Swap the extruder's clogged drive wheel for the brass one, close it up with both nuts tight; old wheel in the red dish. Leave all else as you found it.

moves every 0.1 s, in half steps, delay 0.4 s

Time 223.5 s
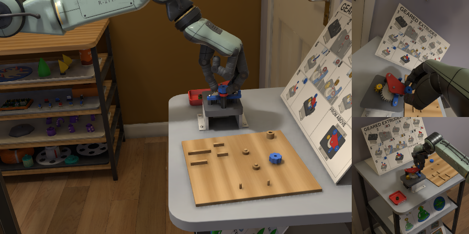C527 R524590468500600500596500472018t518536648i533573650m508574650r486550568e407538464

R500500500502448501500t500496501i498507500m500506500r500499507
R500500500502448501500i498502500m501501500r500499507
R500500500500446500500t500501500i499499500
R501500498500442500500r500500503
R501500498502438501500i500499500
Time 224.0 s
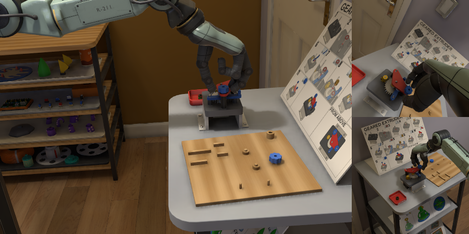C527 R523591468500600500599500515035t519529648i532583650m508583649r486549573e408538465

R501500498501436503500r500500501
R501500498499428502500
R500500500499422502500
R500500500501416503500
R500500500501410503500i500499500m500499500
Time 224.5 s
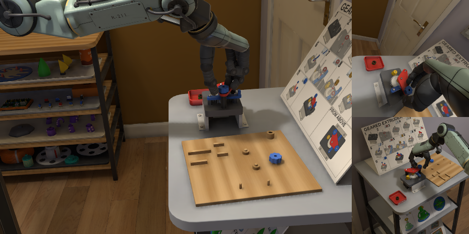C527 R523590468501600500576500566034t519530648i531583650m509582649r486548579e418538463

R503500499501408503500t500504500i500495500m500496500
R502500501499412502500m500496500
R500498500499444502500i500495500m500496500
R497498501498480504500t500503500i500495500m500496500
Rt500503500i500495500m500496500
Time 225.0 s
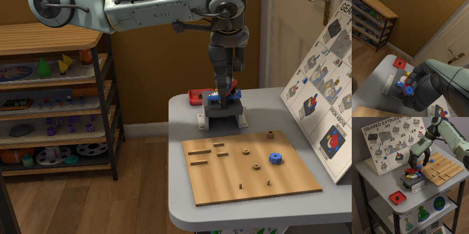C527 R524591468501600500506500600033t519530648i531582650m509582649r487548580e440533457

Rt500503500i500495500m500496500
Rt500503500i500494500m500495500
R502500501500504500500t500499500i500499500m499500500
R500500500500536500500t501511497i499494498m499495498r500500499
R501502498500572500500t502523492i498489495m499490495r500500496
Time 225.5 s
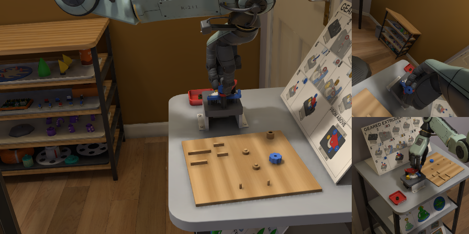C527 R523590468500600500472500596021t519535648i531574650m508576650r487548580e453528456

R499500497500588500500t503528490i497486494m500487494
R498500499501590498500t503525492i497487495m500488495r500500496
R500500500499586497500t504524492i497486495r500500497
R500500500498580499500i497487496r500500497
R500500500501576498500t505523493r500501497
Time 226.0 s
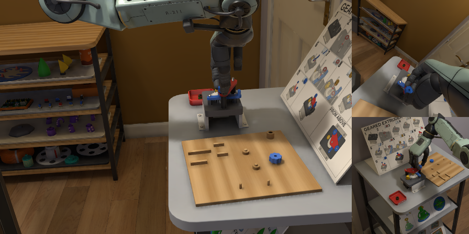C527 R524591468499600500508500600016t519538648i531572650m508574649r487548577e446531456

R500500500499570497500r500501497
R500500500498564499500r500501497
R500500500498558499500
R501500498499556497500t507523492r500501497
R501500498501554498500
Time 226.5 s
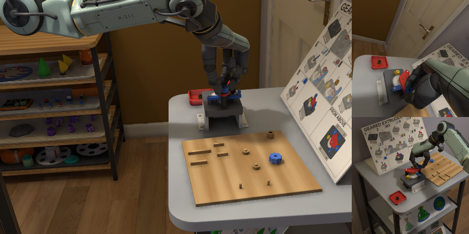C527 R523590468499600501576500565015t517538648i531572650m508574649r487549572e422537462

R499500497500552500500
R499500497498552499500t510523492r500502499
R501500498498546499500
R499498497500526500500
hold
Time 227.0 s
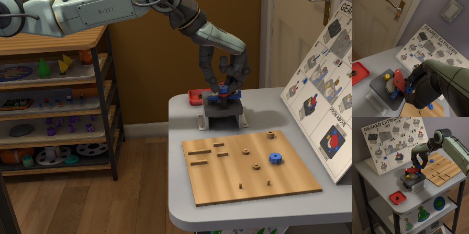C527 R523590468500600501599500516015t515538648i531571650m509574650r486550568e410538465

hold
Rt508521493i498491496
Rt504510498i499496499m499494498
Rt499500500i500501500m500500501
Rt500499500m500501500
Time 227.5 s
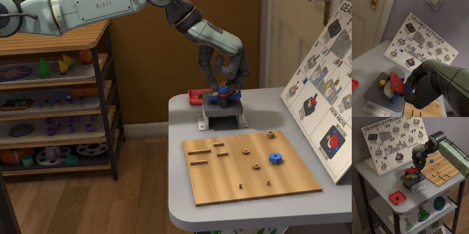C527 R524590468501600501599500490015t517538648i531570650m509575650r486552567e407538464

hold
R499502497499500502500t501500500i499500500m500501499
Rt500499500i499501500m500502500
Rt500495500i499506500m500505500r500499502
Rt501492500i500511499m500506500r500498506
Rt502494500i500511499
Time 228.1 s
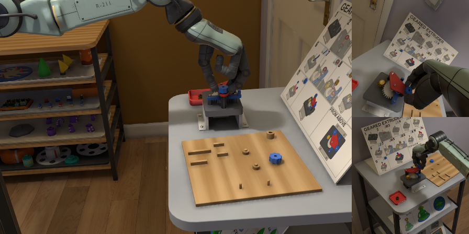C527 R524590468501600500599499490020t517536648i531573650m509576650r486552567e407538464

Rt502498500i500505500r500499506
Rr500499506
Ri500498500r500499506
Rr500499504
Rm499500500
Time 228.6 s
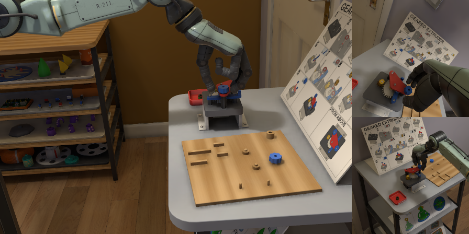C527 R523590468500600500599500490036t518529648i530584649m509583650r487550573e407538464

R500490500
R500478500
R501470498
R502468496500498500500
R506484487500490500500
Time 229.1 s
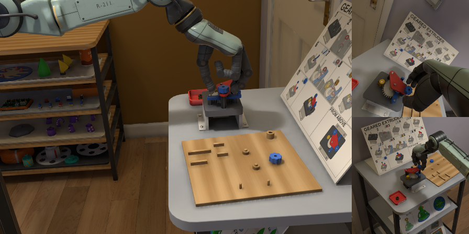C527 R523590468500600500599500490034t519529648i530583650m508583650r487549579e407538464

R515506474500480500500
R520520463500472500500
R524526456500468500500
R525528454500466500500
R525526454500464500500
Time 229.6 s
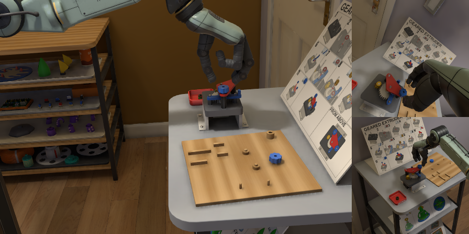C527 R524584466500600500600500495034t519529648i530583650m508583650r487549579e408538465

R525526454500464500500
R525528454500466500500
R525528454500466500500
R525526454500466500500
R525526454498466499500
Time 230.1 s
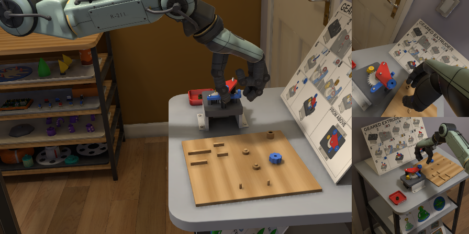C527 R531592454500600500596500528034t519529648i530583650m508583650r487549579e419538462

R523528453498464499500
R522528455500466500500
R524526456500466500500
R522524460500468500500
R520520463500474500500
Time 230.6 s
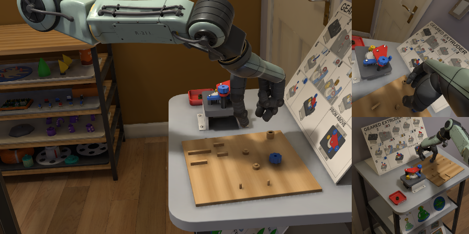C527 R538600441500600500581500558034t519529648i530583650m508583650r487549579e436534454

R518518468498476499500
R515514474498480499500
R510510480500486500500
R505504489500492500500
R502502496
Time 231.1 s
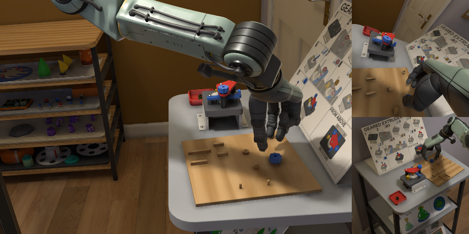C527 R544607430500600501560499580034t519529648i530583650m508583650r487549579e456524441

R500500500
hold
hold
hold
R503510499
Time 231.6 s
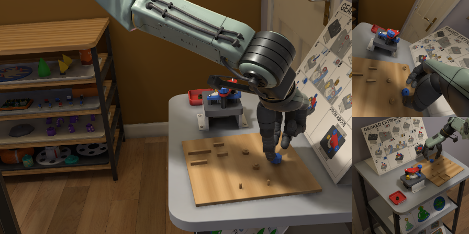C527 R546609426500600501552499585034t519529648i530583650m508583650r487549579e466516434

R502520501500498500500
R500524500
R500522500
R500512500
hold
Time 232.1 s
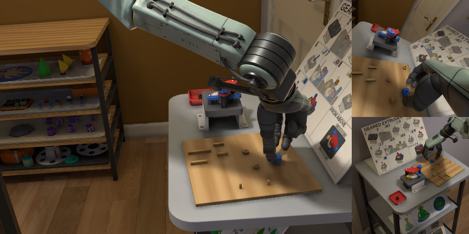C527 R546610426500600500552500585034t519529648i530583650m508583650r487549579e467515434

hold
Rt500501500m500498499
Rt500504500i500496500m500494499
Rm500495500
Rt500504500m500496500
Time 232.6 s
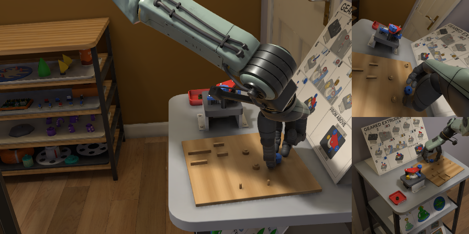C527 R546614426500600500552499586034t519529648i530583650m508583650r487549579e472510431

Rt500504500i500496500m500496500
Ri500496500m500495500
Rt500503500
Rt500504500i500496500m500499500
Rt500499500i500496500m500501500
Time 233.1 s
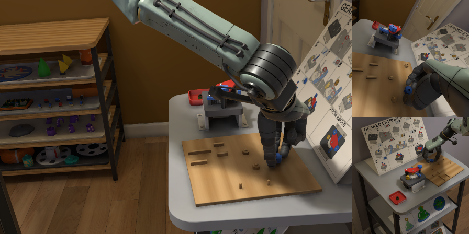C527 R546614426500600500552499586025t519534648i530579650m508577650r487549579e471510431

Ri500499500
Rt501506499m500496499
Rt501512497i500498499m500494498r500500496
Rt501508498m500496498
Rt500507498i499496498m500496498
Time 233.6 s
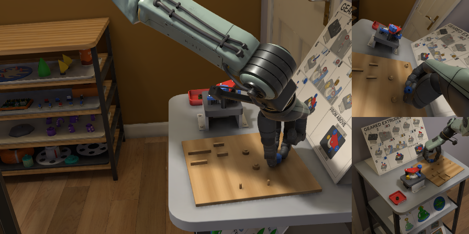C527 R546614426500600500552499586020t519535649i531574650m508575650r487549579e471510431

Rt500508498i499495498m500495498r500500497
Rt500509498m500494498r500500497
Rr500500497
R500498500t500510497r500501497
R500488500t500511497r500501497
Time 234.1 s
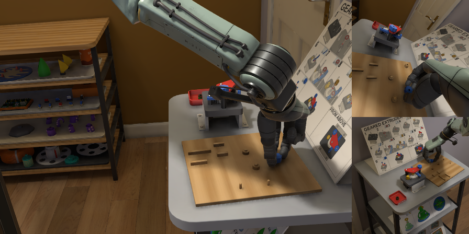C527 R546614426500600500552499586018t520537648i531574649m508574649r487549575e471510431

R498476504r500501497
R496472513500494500500t501512497i499495499m500494498r500501497
R492472530500488500500t501513496m500493497
R487470554499480502500t501514496i499494498r500501498
R482468574499472502500i499494498m499492497r500501499
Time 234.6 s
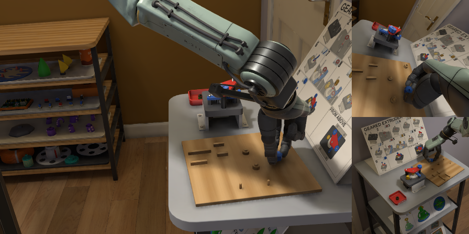C527 R547612426500600500552499586017t520537648i531574649m508573650r487550570e470512432

R479464585500466500500
R477464589500464500500
R479464590502464501500
R478464591502464501500
R478462591502464501500
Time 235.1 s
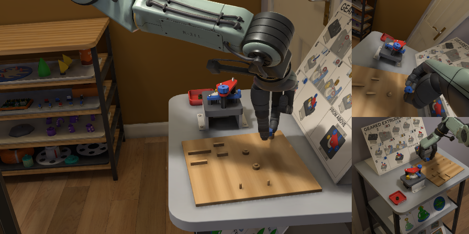C527 R543603439500600500535500594017t520538648i531574649m508573650r487551567e462520441

R478462591501464503500
R478462591501464503500
R480466588502464501500
R482472574504470502500
R485480557504478502500
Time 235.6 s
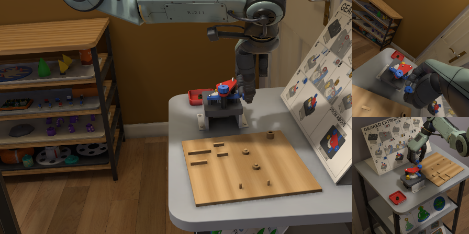C527 R537594462501600499505501600017t520538648i530574649m508573650r487551567e458525452

R492496534502486501500
R497510516
R500510504502498501500
R499506502
hold
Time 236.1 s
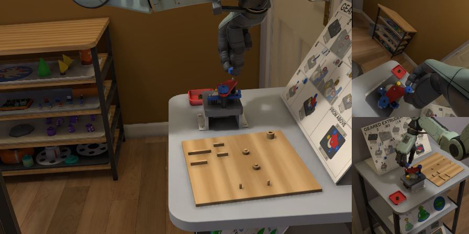C527 R532585484501600500474500597017t520538648i530574649m508573650r487551567e458526461

Rt500513497
hold
hold
R502502501
hold
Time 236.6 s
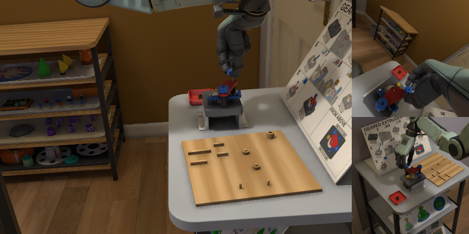C527 R531587485500600500473500596017t520538648i530574649m508573650r487551567e459525462

R500506500
R500510500
R500512500
R500510500
R500506500
